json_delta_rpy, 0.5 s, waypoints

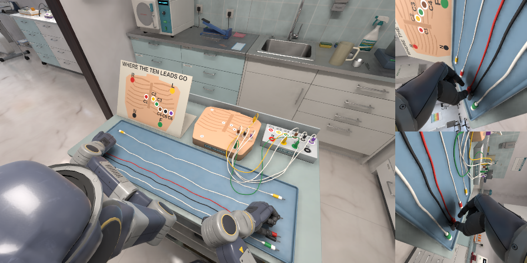R 344 -97 28, 1 -73 -68, 100 2 0, 3, tips 15 34 124, 16 60 125, 6 44 74, -10 40 66, -21 39 60. L 343 639 28, 0 73 -68, -100 0 0, 3, tips 15 -33 124, 16 -60 125, 7 -44 74, -10 -40 66, -22 -39 60. Base. Camera 105 38 618, 63 31 -71, 45 -90 0

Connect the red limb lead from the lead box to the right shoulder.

{"right": {"position": {"x": 8.3, "y": 0.1, "z": -14.8}, "rotation": {"roll": -5.0, "pitch": -0.2, "yaw": 0.0}, "thumb": {"thumb_x": 0.1, "thumb_y": 0.0, "thumb_z": 0.0}, "index": {"index_x": -0.1, "index_y": 0.5, "index_z": 0.1}, "middle": {"middle_x": -0.1, "middle_y": -0.1, "middle_z": -0.5}, "little": {"little_x": 0.3, "little_y": 0.0, "little_z": 0.1}}, "left": {"position": {"x": 6.9, "y": 0.8, "z": -14.5}, "rotation": {"roll": 5.1, "pitch": -0.1, "yaw": 0.1}, "thumb": {"thumb_x": -0.2, "thumb_y": -0.2, "thumb_z": 0.7}, "index": {"index_x": -0.1, "index_y": -0.4, "index_z": 0.1}, "middle": {"middle_x": 0.0, "middle_y": 0.1, "middle_z": 0.4}, "ring": {"ring_x": -0.1, "ring_y": -0.8, "ring_z": -0.4}, "little": {"little_x": 0.4, "little_y": 0.2, "little_z": 0.5}}, "base": {"forward": 0.8, "left": 0.5, "turn_left": 0.0}}
